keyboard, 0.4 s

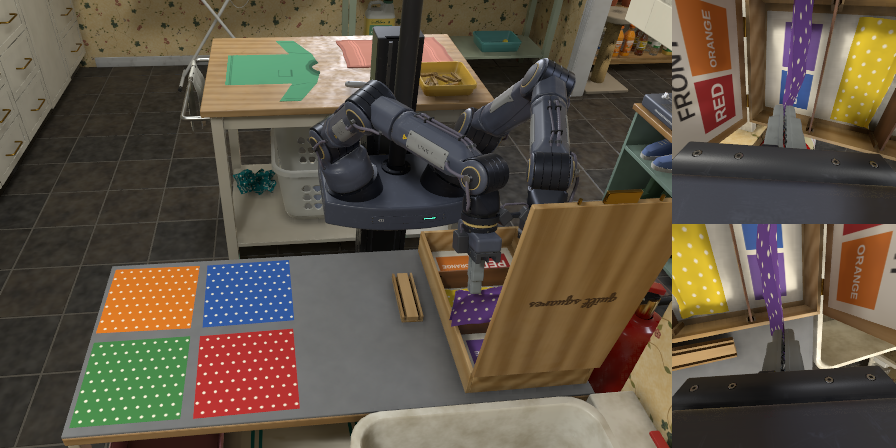R 283 765 778, 3 95 -30, 10 -30 -95, 2. L 406 765 791, 3 95 -31, -10 31 95, 2. Base. Camera 946, 1 62 78, 100 -2 0

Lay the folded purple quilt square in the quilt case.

R> d35 f6 s39 k6 l1 x2 L> d34 f5 s39 k6 l1 x2
